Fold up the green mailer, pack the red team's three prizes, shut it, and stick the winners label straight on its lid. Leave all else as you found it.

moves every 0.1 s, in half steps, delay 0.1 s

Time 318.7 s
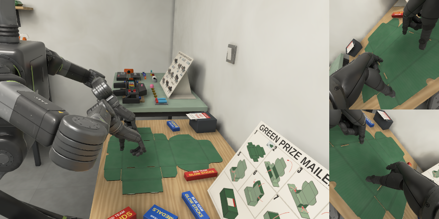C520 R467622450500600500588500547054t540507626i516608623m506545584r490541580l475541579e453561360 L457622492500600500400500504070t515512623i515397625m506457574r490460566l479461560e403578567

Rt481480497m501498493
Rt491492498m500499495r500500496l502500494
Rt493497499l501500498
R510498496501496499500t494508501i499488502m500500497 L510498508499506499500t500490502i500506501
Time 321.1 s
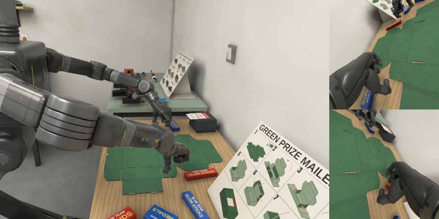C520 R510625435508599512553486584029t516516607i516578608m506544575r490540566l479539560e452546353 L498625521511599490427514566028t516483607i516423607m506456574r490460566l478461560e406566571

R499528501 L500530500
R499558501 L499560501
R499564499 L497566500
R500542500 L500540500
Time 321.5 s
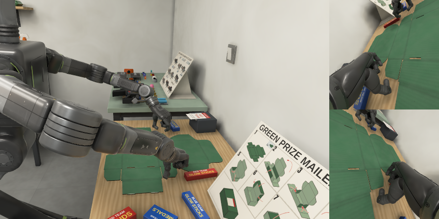C520 R510633435507599512553486584029t516516607i516578608m506544575r490540566l479539560e452550355 L498633521510599491427514566028t516483607i516423607m506456574r490460566l478461560e406570569

R499522501 L499520499
hold
hold
hold
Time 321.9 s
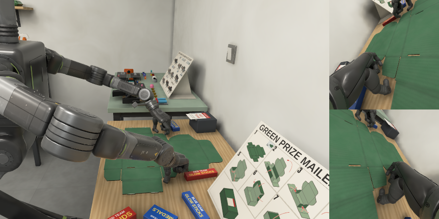C520 R510636435508599512553486584029t516517607i516578608m506544575r490540566l479539560e453554356 L498636521511599491427514566028t516483607i516423607m506456574r490460566l478461560e407572567

R495504507 L500502492
R495502515e508492512 L501500483
R495502521e512490516 L501498477t501501500
R493500519 L501498480
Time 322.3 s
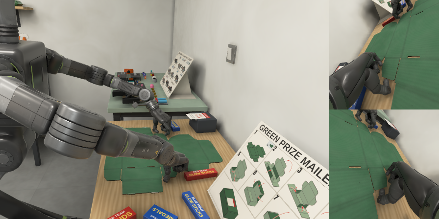C520 R510636437508599511553486584030t515516607i516578608m506544575r490540566l479539560e454552358 L499636519510599491426514566029t515484607i516423607m506456574r490460566l478461560e407572567

R493492517t501500500 L501490483e507492499
R495484515t503501500 L499482484
R498474513t505502500 L501472486t504498499
R496464514503502500500t507503499 L498466483497498500500t505497499
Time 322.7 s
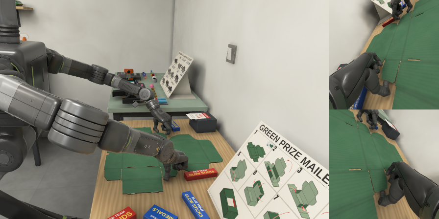C520 R510634439508599511553487584032t512514608i516578608m506544575r490540566l479539560e454550358 L499634518510599491427513567031t512486608i516423607m506456574r490460566l478461560e408570568

R495458521t507504498 L500458476496498498500t506497498
R493456528506502500500t508504498 L500456470496498498500t507496498
R492458536506502500500t509505497 L503460462494498500500t508496498
R492464545504504502500 L504466453496496501500t508496498
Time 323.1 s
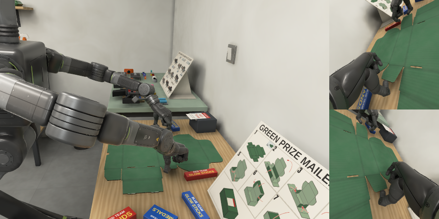C520 R509625441508599513554485583030t512515607i516578608m506544575r490540566l479539560e454546358 L499625515511599490426515565029t514484607i516423607m506456574r490460566l478461560e408567569

R493474552504504502500t510504498 L504476448496496501500t508497498
R493486555504504502500 L506486446496496501500t507499499
R493496552507508502500 L507496448493494501500e518494487
R493502549510512502500t503497501 L504500448490490498500t503503501e513500488
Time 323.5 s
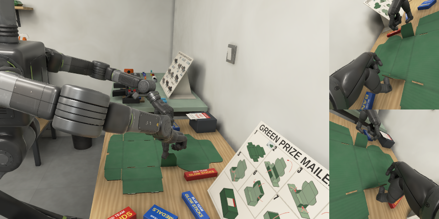C520 R508619452507598516556483581024t520522605i516578608m506544575r490540566l479539560e457544362 L501619505511598487424517563024t520479605i516423607m506456574r490460566l478461560e412565566

R493508546513514502500t501495501 L504506451487486498500t501504501
R494512544514516504500t501494502 L502512452485484498500t500505501
R495514542515518502500t500496501 L505516455483482499500t499504501
R494522538515516502500t499497501 L505522461483484499500t498503501
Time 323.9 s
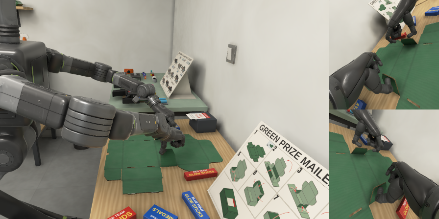C520 R508622461507597524565477572029t522517607i516578608m506544575r490540566l479539560e457554365 L503622495513597478418523552028t521483607i516423607m506456574r490460566l478461560e414568563

R494532529515516505500t498498500 L504532469484484501500t497502500
R498536521515516505500t497498500 L502538479484484501500t496501500
R498540513514516504500t496499500 L502540487487486501500
R500540506511512503500t496500500 L500538494489488499500t497500500
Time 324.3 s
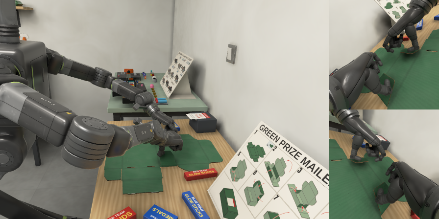C520 R507629467507594534574473562030t519515607i516578608m506544575r490540566l479539560e454568367 L504629490515594470413527540030t517485607i516423607m506456574r490460566l478461560e413575560

R501526501507508502500t496500499 L500524497494492500500
hold
Rt498501499
R500506500 L500504500
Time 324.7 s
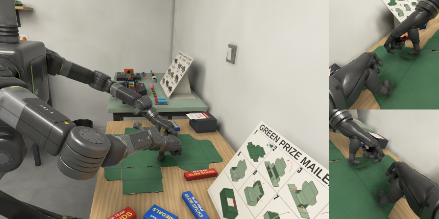C520 R507632467507593536576472558030t516516607i516578608m506544575r490540566l479539560e453572367 L504632490516593468411528536030t515485607i516423607m506456574r490460566l478461560e413578559

R499498499497498500500 L499496501500502500500
R495462486489488497500e518440490 L492462512510512499500t500499499
R489420470481476491500e524390473 L482420527521522497500
R469398447476472489500e510370451 L455398543527528497500
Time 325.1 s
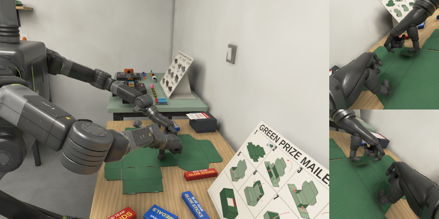C520 R507628465506595532573474564029t515517607i516578608m506544575r490540566l479539560e454568367 L503628491515595471413527542029t515484607i516423607m506456574r490460566l478461560e413575560

R441410429475472493500t501499500 L425410551526528498500t501500500
R416440422479478495500 L398442551521522500500e439444566
R396474421485482498500t501500500 L380476546515516502500e422462565
R386500425489488499500 L372498543511512503500e409476561
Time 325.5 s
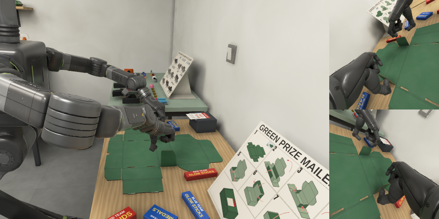C520 R492613449508598517558481579029t516516607i516578608m506544575r490540566l479539560e450545350 L484613503512598486423518561028t516483607i516423607m506456574r490460566l478461560e401560576

R383512427490490501500 L371510539508510503500e402484553
R386524430492492500500 L374526536507508502500e397490544
R393540435494494500500 L381542535504506502500e403490533
R409552444 L401554530
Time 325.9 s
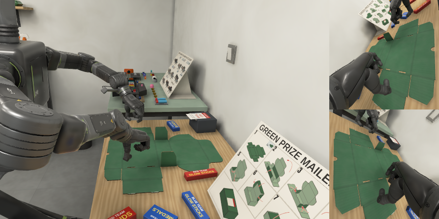C520 R469618434508599512554485583029t516517607i516578608m506544575r490540566l479539560e436547336 L459618511511599490426515566028t516483607i516423607m506456574r490460566l478461560e381557585

R433554458499498501500 L427554523
R466534477 L461536511
R489514491 L487514504
hold
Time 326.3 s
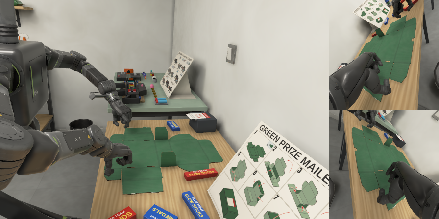C520 R460625428508599512553486584029t516517607i516578608m506544575r490540566l479539560e429551331 L448625514511599490427515566028t516483607i516423607m506456574r490460566l478461560e373557587

hold
hold
hold
R501526501 L501526501
R501552504 L503552503
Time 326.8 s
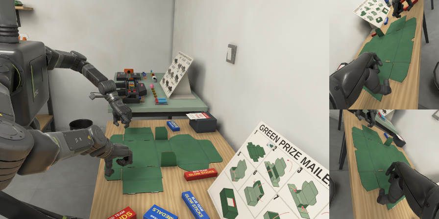C520 R460625428507599512553486584029t516517607i516578608m506544575r490540566l479539560e429551331 L449625514510599490427514566028t516483607i516423607m506456574r490460566l478461560e373557587

R501558504 L500558503
R501540504 L501540501
R500520508 L502520493
R498506515 L502506485
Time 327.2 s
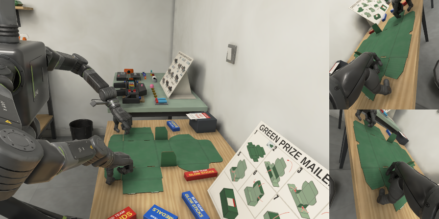C520 R461636429507599512553486584029t516517607i516578608m506544575r490540566l479539560e431557334 L449636515510599490427514566028t516483607i516423607m506456574r490460566l478461560e375562585

R496500520 L502500479
R498498518 L502498482
R498492515t502500500 L502492485
R498484513503500500500t504501500 L504484486
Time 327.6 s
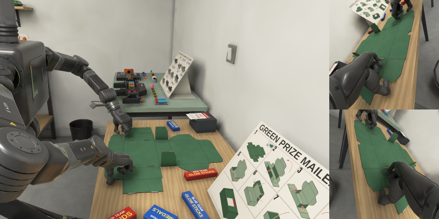C520 R460636432508599511553487584031t512515607i516578608m506544575r490540566l479539560e433558335 L449636512510599491427513567030t512485607i516423607m506456574r490460566l478461560e376563585

R499474511t506502499 L504472486t505497499
R498466515503502500500t507503499 L502464485496498498500t506497498
R496460520t508504498 L500460479t507496498
R493458528506502500500t509505498e514488509 L501460472t508496497
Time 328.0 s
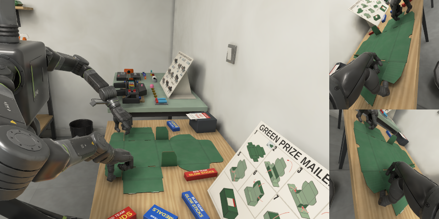C520 R460631433508599511554486583032t511513608i516578608m506544575r490540566l479539560e433556335 L450631511511599491426514566031t511486608i516423607m506456574r490460566l478461560e376562585

R492458536t510506497 L505460463494498500500t509496498
R492462545504502502500t510506497 L505464455494496500500t510496498
R492474551504504502500t511505497 L507474451t510496498
R494484554506506503500t510503498 L508486447494496500500t509498499
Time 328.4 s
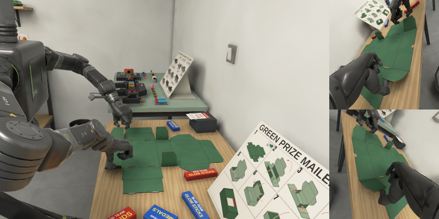C520 R460623437508599513554485583028t513517606i516578608m506544575r490540566l479539560e436554336 L450623506511599490426515565027t513482606i516423607m506456574r490460566l478461560e377561585

R496494552508508503500t507499500 L508494449492492500500t507502500
R495498551511512501500t504496501 L505500449489488499500t504504501
R492504548513516502500t503495502 L507506451486484499500t502505501e521536481
R492510545515516502500t500494502 L505510452486484499500t501506501e517542480
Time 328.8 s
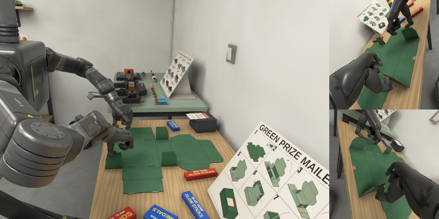C520 R459620449507598518559481578024t522521605i516578608m506544575r490540566l479539560e442560345 L452620495512598484422519560025t522480605i516423607m506456574r490460566l478461560e384568581

R495518542515516502500t498495501 L508514458485484498500t500504501e508546479
R498526537515516502500t497496501 L506524462483484499500t499504501
R497532530515516505500t496497500 L506532471484484501500t498503500
R499538523515516505500 L504538478484484501500t497502500
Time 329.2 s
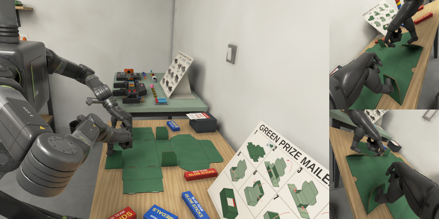C520 R458623457507596527567476570029t521516607i516578608m506544575r490540566l479539560e443568349 L454623487514596476417524550029t522484607i516423607m506456574r490460566l478461560e385575578

R499542514512516505500t497499500e482544510 L504542486487484501500t496501500
R501540507511514503500t497500500e481538506 L502542493487486501500t495500499
R500526503t497500499 L500526497t495499499
R500512500503502500500
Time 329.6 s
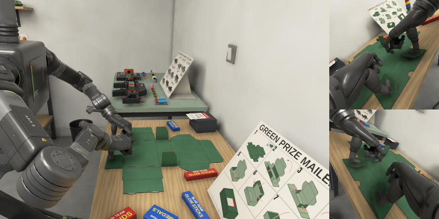C520 R458632461507593535576472559030t517515607i516578608m506544575r490540566l479539560e439579351 L455632483516593467411528537030t517485607i516423607m506456574r490460566l478461560e381585573

hold
hold
R505464488490490495500 L504464513510510499500
R510426472481478493500t499499500 L503424530520522498500
